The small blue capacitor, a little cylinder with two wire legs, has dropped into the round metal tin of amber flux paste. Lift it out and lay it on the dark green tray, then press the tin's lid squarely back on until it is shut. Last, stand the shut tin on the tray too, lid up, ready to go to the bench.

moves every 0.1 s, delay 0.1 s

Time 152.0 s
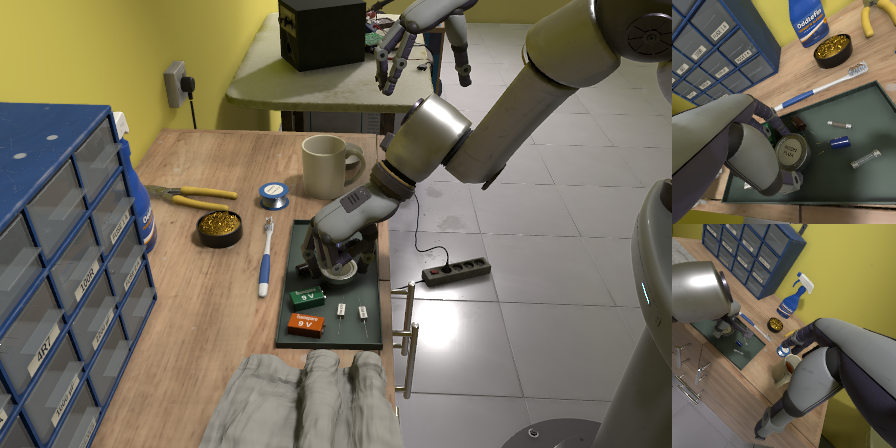C536 R538581459500600500402500482106t516488636i528615637m506616638r482616634 L503636410498600500594502534025t516483637i526415638m506468579r489472571

Lt503488499m500500499
Lt501494499i499506499
Lt499500500i500499500m500500501
Lt499501500m500500501
Lt500501500i500498500
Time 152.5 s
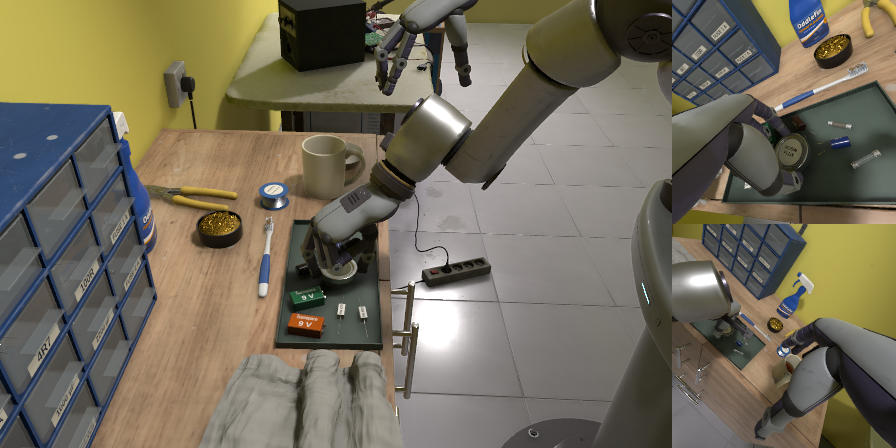C536 R538581459500600500402500482106t516488636i528615637m505616638r482616634 L503635410498600500594502534026t516484637i526414638m505468579r489472571

Lt500502500i500498500
Lt500503500i500497500
Lt500503500
Lm500499507r500500506
L500497500t501500500m500498510r500499510
L500493500m500497510r500499512
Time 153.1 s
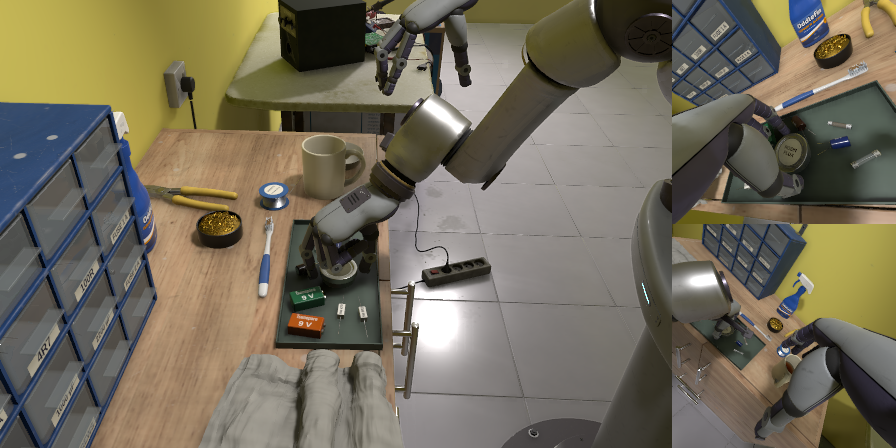C536 R538581459500600500402500482106t516488636i528615637m506616638r482616634 L503636410498600500594502534032t515488637i526411638m506468581r489472572

L500486500m500497510r500498510
L500479500m500498509r500498507
L502472499r500499505
L504466498m500499504r500499503
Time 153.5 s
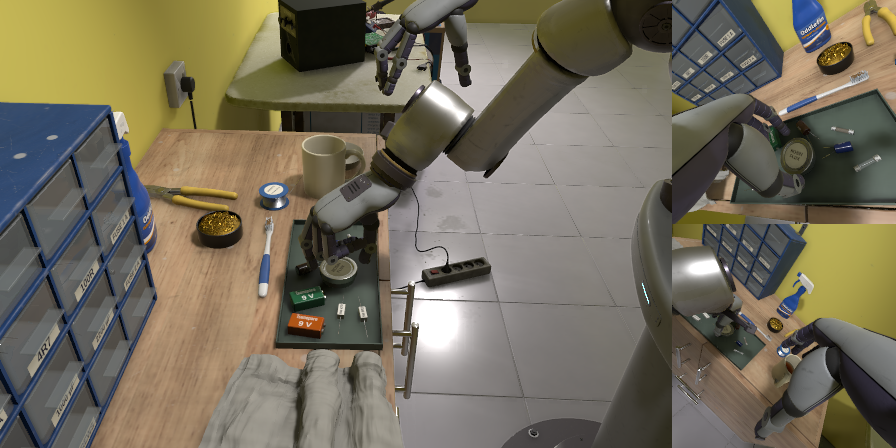C536 R538581459500600500402500482106t516488636i528615637m505616638r482616634 L503630410498600500594502534034t516488637i526410638m505465594r489470585

L506465498
L507468498
L506476499
L504484499
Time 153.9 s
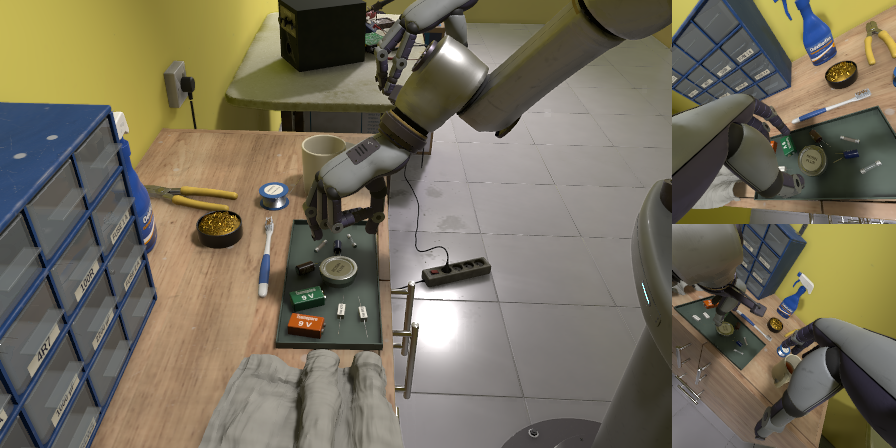C536 R538581459500600500402500482106t516488636i528615637m506616638r482616634 L506615409498600500594502534034t516488637i526410638m506464598r489469588

L502491499
hold
hold
hold
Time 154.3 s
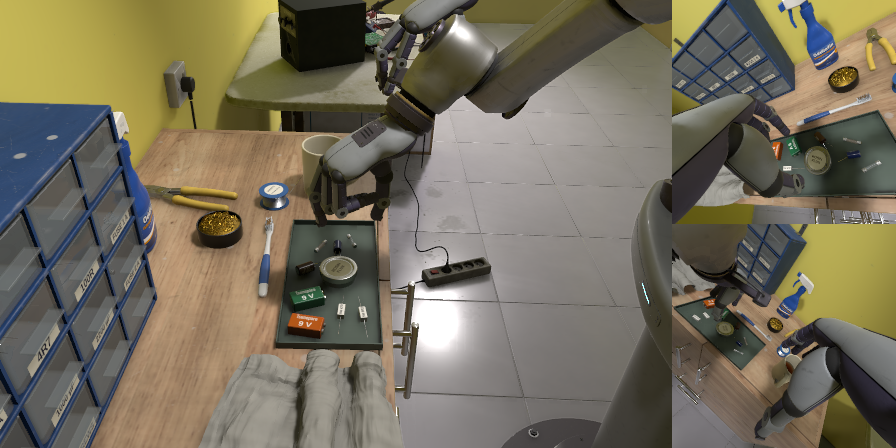C536 R538581459500600500402500482106t516488636i528615637m505616638r482616634 L507611409498600500594502534034t516488637i526410638m505464598r489469588

hold
hold
hold
hold
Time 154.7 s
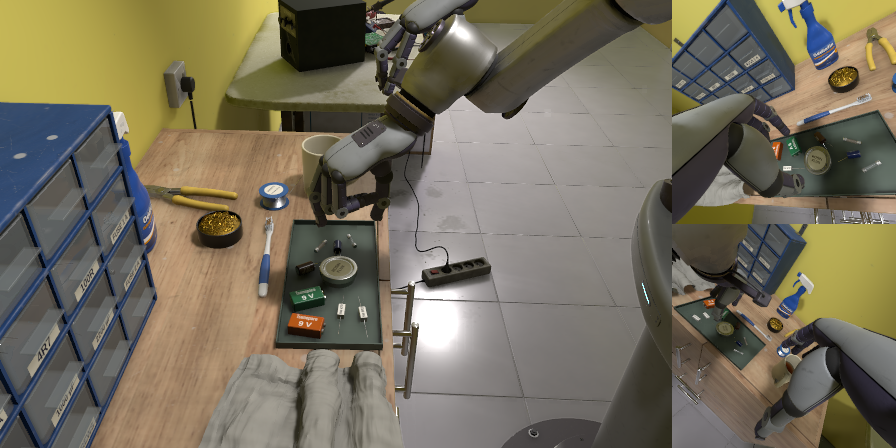C536 R538581459500600500402500482106t516488636i528615637m506616638r482616634 L507611409498600500594502534034t516488637i526410638m506464598r489469588

hold
hold
hold
hold
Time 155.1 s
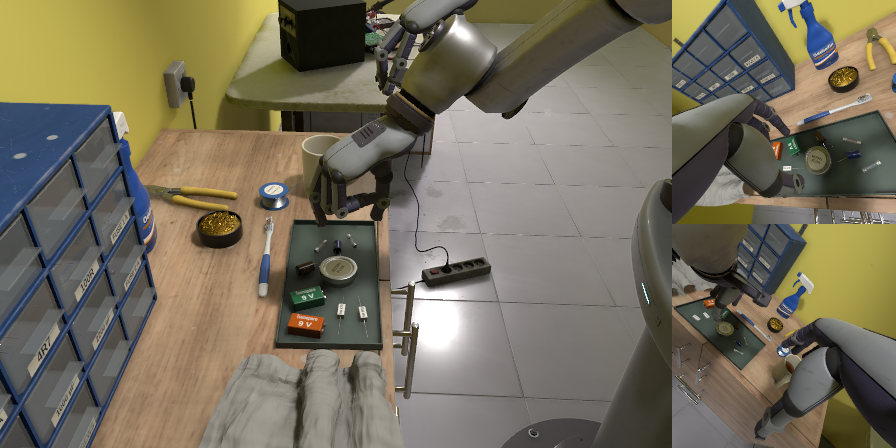C536 R538581459500600500402500482106t516488636i528615637m506616638r482616634 L507611409498600500594502534034t516488637i526410638m505464598r489469588

done
